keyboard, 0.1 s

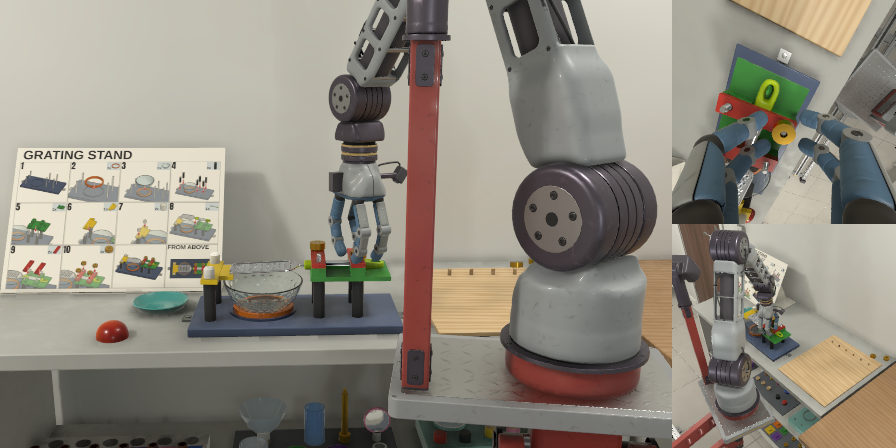R 39 308 1156, 0 100 0, 47 0 -88, 35, tips 19 -25 146, 18 25 146, -18 25 147, -18 -24 146. Base. Camera 1281, 0 22 97, 100 0 0

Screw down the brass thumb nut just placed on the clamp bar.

> x6 thumb 0 3 0 index 0 -4 0 middle 0 -3 0 ring 0 4 0
